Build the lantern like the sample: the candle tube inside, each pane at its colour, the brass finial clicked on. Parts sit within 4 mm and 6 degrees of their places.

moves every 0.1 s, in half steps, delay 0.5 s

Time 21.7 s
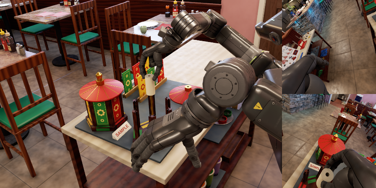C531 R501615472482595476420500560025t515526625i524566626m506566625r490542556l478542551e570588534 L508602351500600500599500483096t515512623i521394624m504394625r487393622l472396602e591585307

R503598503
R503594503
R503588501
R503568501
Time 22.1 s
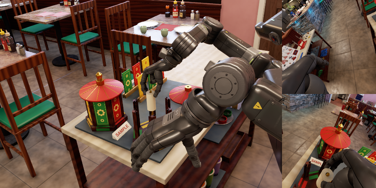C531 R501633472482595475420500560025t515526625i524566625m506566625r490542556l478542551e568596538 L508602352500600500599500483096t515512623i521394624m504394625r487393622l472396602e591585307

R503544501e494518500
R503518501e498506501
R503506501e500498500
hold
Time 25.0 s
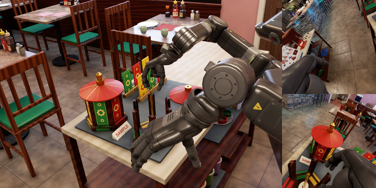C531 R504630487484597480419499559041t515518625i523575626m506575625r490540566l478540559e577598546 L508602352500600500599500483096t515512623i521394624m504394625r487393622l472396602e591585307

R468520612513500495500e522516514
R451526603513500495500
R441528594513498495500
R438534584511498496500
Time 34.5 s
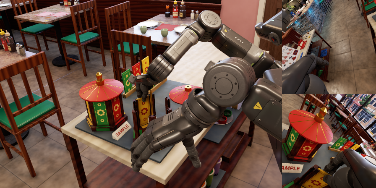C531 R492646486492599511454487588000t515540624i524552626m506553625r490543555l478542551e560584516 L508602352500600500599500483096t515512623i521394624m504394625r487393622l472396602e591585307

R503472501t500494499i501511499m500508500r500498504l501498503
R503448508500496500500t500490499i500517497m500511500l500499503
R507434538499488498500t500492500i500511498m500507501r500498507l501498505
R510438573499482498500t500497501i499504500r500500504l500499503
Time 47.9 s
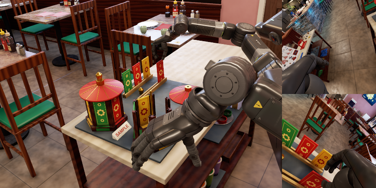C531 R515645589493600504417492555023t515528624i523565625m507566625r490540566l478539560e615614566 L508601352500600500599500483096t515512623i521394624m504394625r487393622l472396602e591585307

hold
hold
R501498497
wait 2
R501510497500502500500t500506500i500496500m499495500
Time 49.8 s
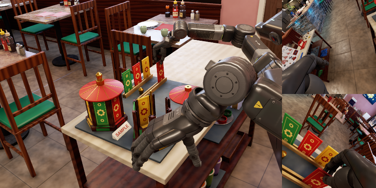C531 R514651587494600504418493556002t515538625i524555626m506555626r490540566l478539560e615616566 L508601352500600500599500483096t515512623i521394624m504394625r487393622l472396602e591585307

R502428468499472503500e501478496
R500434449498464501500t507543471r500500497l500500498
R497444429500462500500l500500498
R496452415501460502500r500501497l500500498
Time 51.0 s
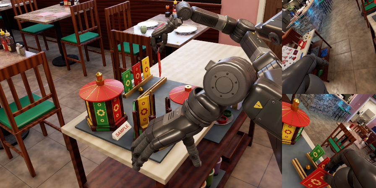C531 R513625562490600500401490512000t515542624i524554625m506555625r490541558l479540552e614609564 L508601352500600500599500483096t515512623i521394624m504394625r487393622l472396602e591586307

R496464402501460502500e473470484
R498464399499460503500
R498464399499460503500
R498464399499462503500
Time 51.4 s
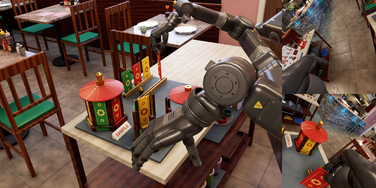C531 R512619543490599497402489485000t515542624i524554625m506555625r490542556l478541551e611605563 L508602352500600500599500483096t515512623i521394624m504394625r487393622l472396602e591585307

R496466402499462503500
R496466402498460501500e454470469
R497470404498460501500e452470465
R498474408499460503500e452474465
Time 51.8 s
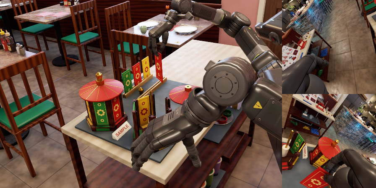C531 R511612523490599494409488459000t515542624i524554625m506555625r490542556l478542551e605600560 L508602352500600500599500483096t515512623i521394624m504394625r487393622l472396602e591585307

R500490420499462503500
R500504432499462503500
R500524458498468501500
R500530477498474501500
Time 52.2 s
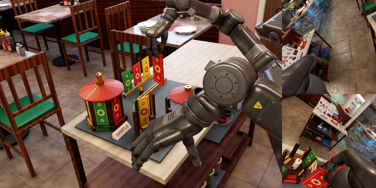C531 R510606503491599491424487437000t515542624i524554625m506555625r490542556l478542551e596595555 L508601352500600500599500483096t515512623i521394624m504394625r487393622l472396602e591585307

R500522494
hold
R503500501
hold
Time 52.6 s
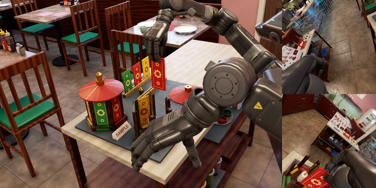C531 R509604489492599489440486421000t515542624i524554625m506555625r490542556l478542551e587592549 L508602352500600500599500483096t515512623i521394624m504394625r487393622l472396602e591585307

hold
R503498501500498500500t506542472i495476487r499501499
hold
R503498503502500499500
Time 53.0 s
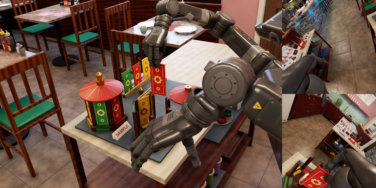C531 R509609486493599487450486415000t515542624i524554625m506555625r490542556l478542551e583595549 L508602352500600500599500483096t515512623i521394624m504394625r487393622l472396602e591585307

R506500504
R506504504
R505510503
R503516501
R501520502
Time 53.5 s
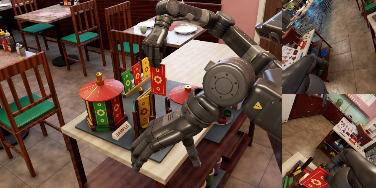C531 R509609486493599487450486414000t515542624i523554625m506554625r490543556l478542551e583595549 L508602352500600500599500483096t515512623i521394624m504394625r487393622l472396602e591585307

hold
R503510501
hold
hold
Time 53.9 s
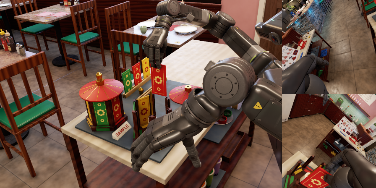C531 R509610487493599488450487415000t515542624i523554625m506554625r489543556l478542551e584595550 L508602352500600500599500483096t515512623i521394624m504394625r487393622l472396602e591585307

R503496501e501490496
R503486501
R502486499
hold
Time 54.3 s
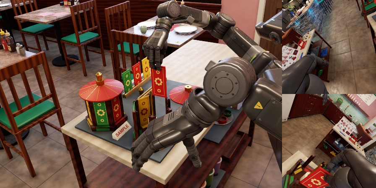C531 R509611487493599488450486415000t514542624i523554625m506555625r489543556l478542551e584596550 L508602352500600500599500483096t515512623i521394624m504394625r487393622l472396602e591585307

R503494501
hold
hold
hold
hold
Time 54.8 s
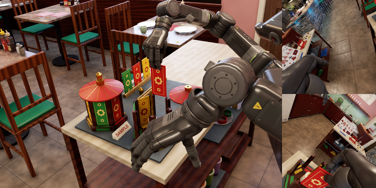C531 R509610487494599488450487415000t514542624i523554625m506555625r489543556l478542551e584595550 L508602352500600500599500483096t515512623i521394624m504394625r487393622l472396602e591585307

R503498503
hold
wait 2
R503500501t506542473
R504500501
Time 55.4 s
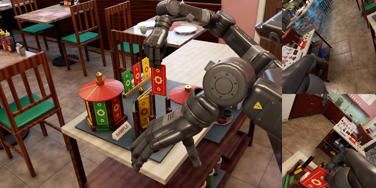C531 R509610487494599488450487415000t514542624i523554625m506555625r489543556l478542551e584595549 L508602352500600500599500483096t515512623i521394624m504394625r487393622l472396602e591585307

R504502501
R504504501
R503512501
R502516499
R502512499
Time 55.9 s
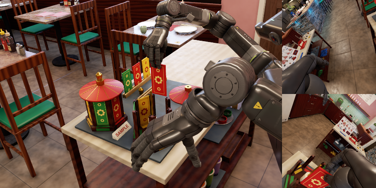C531 R510610487494599488450487415000t514542624i523554625m506555625r489543556l478542551e584595550 L508602352500600500599500483096t515512623i521394624m504394625r487393622l472396602e591585307

hold
R503500501
hold
hold
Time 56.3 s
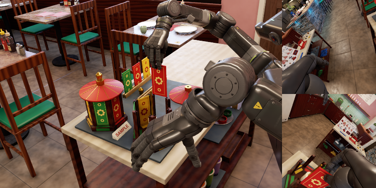C531 R510611487493599488450487415000t514542624i523554625m506555625r489543556l478542551e585595550 L508602352500600500599500483096t515512623i521394624m504394625r487393622l472396602e591585307

R503530501
R501564502
R501594502e509534520
R501602502e509538520
R503604501e506538517
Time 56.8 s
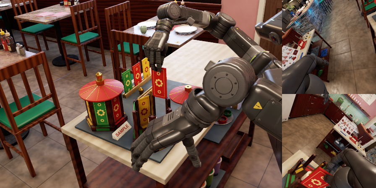C531 R510613487494599488450487415000t514542624i523554625m506555625r489543556l478542551e585596551 L508602352500600500599500483096t515512623i521394624m504394625r487393622l472396602e591585307

R503600501e505536515
R503578501
R503554501
R503526501
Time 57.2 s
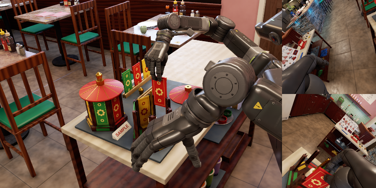C531 R510626487494599488450487415000t514542624i523554625m506555625r489543556l478542551e586601553 L508602352500600500599500483096t515512623i521394624m504394625r487393622l472396602e591585307

hold
Rt506541474i495475486m498477485
hold
hold
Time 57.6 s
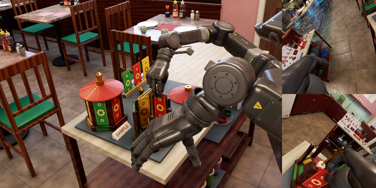C531 R510644487494599488450487415000t514542624i523554625m506555625r489543556l478542551e587607556 L508602352500600500599500483096t515512623i521394624m504394625r487393622l472396602e591585307

R503496501t502523490i497487495m499488494
Rt499500500i499500500m499500500
Rt500499500i499501500m500501500
R503496501t500499499i499501499m500501499
Rt500499499i500501499m500501499
R503492501t500498500i500502500m500502500
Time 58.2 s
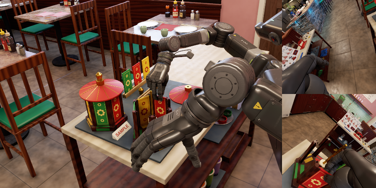C531 R510646487494599488450487415000t515542624i524554625m506554625r489543556l478542551e587609557 L508602352500600500599500483096t515512623i521394624m504394625r487393622l472396602e591585307

R503474501500502500500t500490500i500509500m500509500r500499504l500499503
R501452502500506500500t500489500i500510500m500510500r500499503
R497438510500518500500t500492500i500506500m500506500r500498506l501498506
R491440522500532500500i500501500m500501500r500499504l501500503
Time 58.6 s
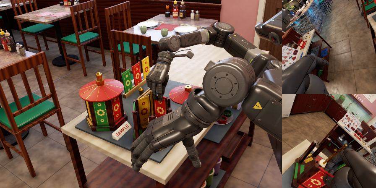C531 R510646487494599488450487415003t515539624i523557625m506557625r489543556l478542551e587609557 L508602352500600500599500483096t515512623i521394624m504394625r487393622l472396602e591585307

R482454540501540497500r500500504l500500503e521470499
R474468553501540497500r500501503l500500502e519476500
R465484565500540500500r500500502e518486502
R462494574500542500500r500500502l501500501
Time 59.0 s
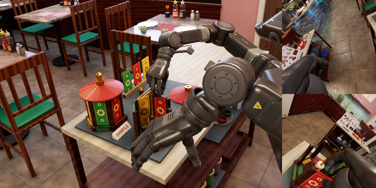C531 R510642487493599488448487415018t515531624i523564625m506565625r490542558l478541553e587607556 L508602352500600500599500483096t515512623i521394624m504394625r487393622l472396602e591585307

R460500581502542499500l501500501
R458502582501542497500r500499501
R457504580502540499500
R457504580502540499500r500499501l500499501
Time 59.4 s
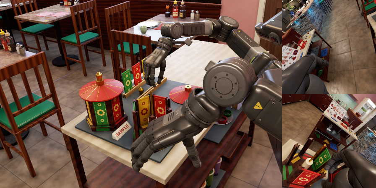C531 R506632495492599491428488432023t515528624i523565625m506566625r490541564l478540558e590602556 L508602352500600500599500483096t515512623i521394624m504394625r487393622l472396602e591586307

R457502580502542499500e494490494
R456502582500542500500e490486491
R456500581500542500500
R458504582502540499500
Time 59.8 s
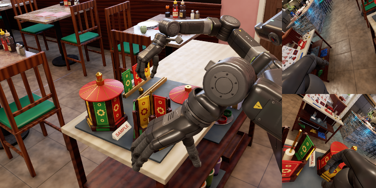C531 R497632511491599493412489455023t515528624i523565625m506566625r490541566l479540559e593602557 L508602352500600500599500483096t515512623i521394624m504394625r487393622l472396602e591586307

R457502580502540499500
R458504582502542499500
R457502580502542499500
R457502580502542499500e461488473
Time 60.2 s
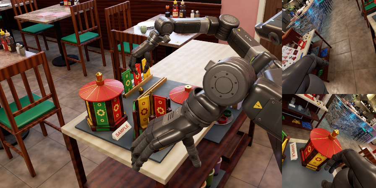C531 R489633527490599496402489481023t515528624i523565625m506566625r490540566l478539560e591600556 L508602352500600500599500483096t515512623i521394624m504394625r487393622l472396602e591585307

R459506577502540499500
R462510574502542499500
R467522564502542499500
R473532551502540499500
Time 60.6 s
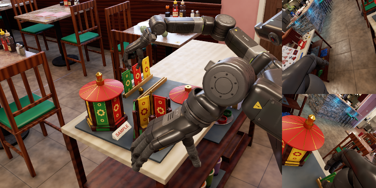C531 R480634543491600499401491508023t515528624i523565625m506566625r490540566l478539560e587599553 L508602352500600500599500483096t515512623i521394624m504394625r487393622l472396602e591586307

R482540534502534499500
R491538518500526500500
R497524505500516500500e490514497
hold
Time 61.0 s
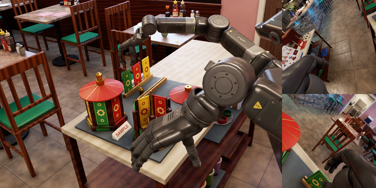C531 R473636558492600502407492535023t515528624i523565625m506566625r490540566l478539560e579598548 L508602352500600500599500483096t515512623i521394624m504394625r487393622l472396602e591585307

hold
hold
R504510499t500501500i501498500m500498500
R504524499t500504500i501496500m500496500
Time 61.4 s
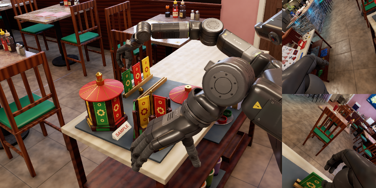C531 R469644564493600504416492554023t515528624i523565625m506566625r490540566l478539560e572600544 L508602352500600500599500483096t515512623i521394624m504394625r487393622l472396602e591585307

R504534501i500496500m500496500
R504532501500502500500i500496500m500496500
R502522499t500503500i500496500m500496500
Ri500496500m500496500
R502498499t500503500i500496500m500496500
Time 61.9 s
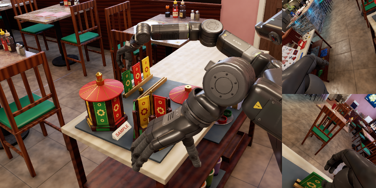C531 R469645564493600504417492555022t515528624i523565625m506565625r490540566l478539560e572602544 L508602352500600500599500483096t515512623i521394624m504394625r487393622l472396602e591585306

Rt500503500i500495500m500496500
Rt500503500i500495500m500496500
Rt500503500i500495500m500496500
Rt500503500m500496500
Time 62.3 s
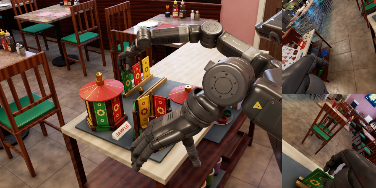C531 R470651564494600505417492556013t515532624i524560625m506560625r490540566l478539560e572604546 L508602352500600500599500483096t515512623i521394624m504394625r487393622l472396602e591585307

R502494499t501508497i499496498m500497498r500500499
R502476499t503526488i496488494m499489493r500500497l501501498
R503452497t506540476i494481489m498482487
R511434483501496502500t507542474i494478488m498480487r500500497l501501497
